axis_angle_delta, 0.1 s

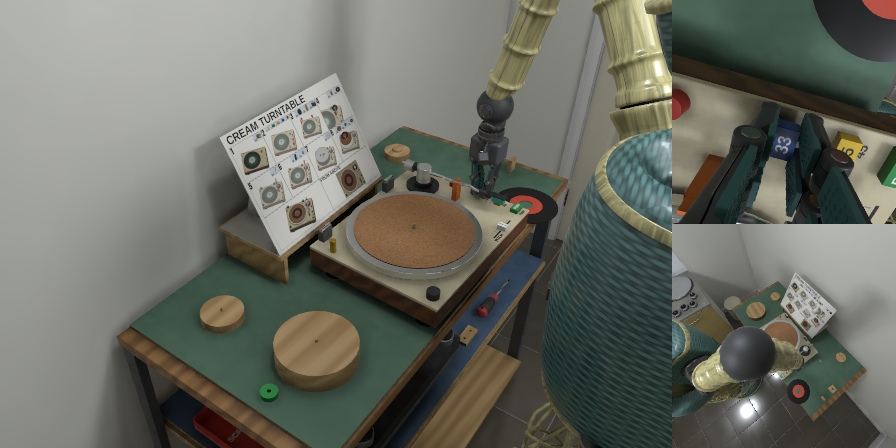R 444 -496 127, 0 1 -100, -98 21 0, 17. Base. Camera 164 891 1042, 36 -71 -60, -89 -45 -1

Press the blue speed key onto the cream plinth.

position: 0.1 0.1 -0.6; rotation: -0.32 -0.94 0.11 0.1; gripper: 0.0
base: 0.0 0.0 0.0
